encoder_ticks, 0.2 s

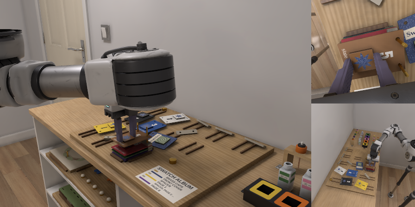R joints 71 96 -92 139 -87 84 -21, 555 -6 83, 0 0 -100, 100 -1 0, 37. Torso joints 644. Base. Camera 127 -674 448, 60 73 -32, 77 -64 -2
2853,3143,1002,3634,1056,3004,1806,37,644,0,0,2048

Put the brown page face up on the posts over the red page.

2849,3132,969,3635,1024,2992,1811,27,644,0,0,2048
